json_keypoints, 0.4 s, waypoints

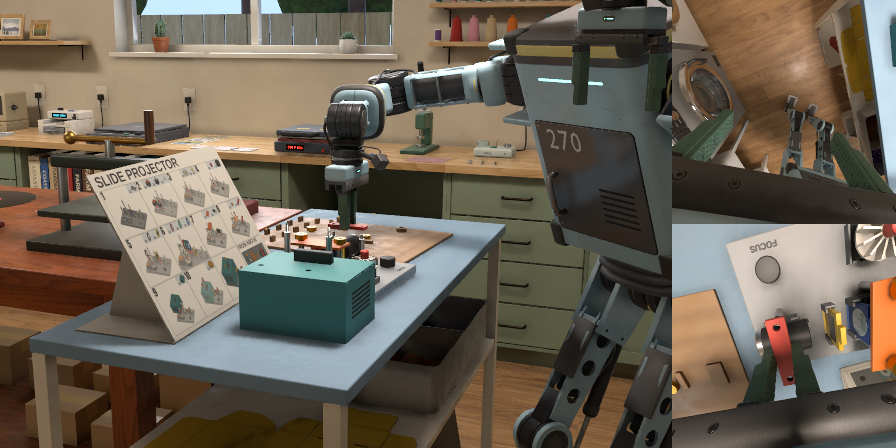R 429 -323 909, -1 0 -100, 78 63 -1, 19. L 333 313 1198, 0 0 -100, 15 -99 0, 110. Base. Camera 1175 1206 1282, -42 -88 -22, -90 43 0
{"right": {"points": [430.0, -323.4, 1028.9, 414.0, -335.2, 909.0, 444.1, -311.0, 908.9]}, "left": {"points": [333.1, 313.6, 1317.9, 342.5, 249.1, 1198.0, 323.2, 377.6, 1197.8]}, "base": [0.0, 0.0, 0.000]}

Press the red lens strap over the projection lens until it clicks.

{"right": {"points": [429.9, -323.8, 1024.3, 421.1, -329.7, 904.3, 437.1, -316.9, 904.3]}, "left": {"points": [332.8, 313.6, 1317.9, 342.3, 249.0, 1198.1, 323.0, 377.6, 1197.8]}}
